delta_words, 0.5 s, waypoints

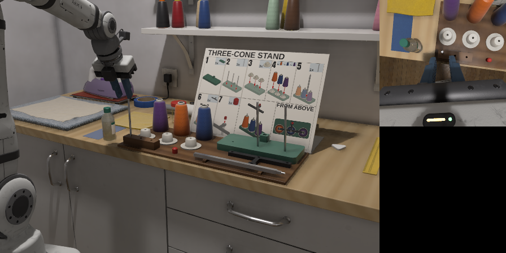R -198 245 1089, 15 90 41, 94 0 -34, 24. Camera 421, 0 31 95, 100 1 0

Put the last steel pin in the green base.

R right 10 down 54 away 26 tipaway 0
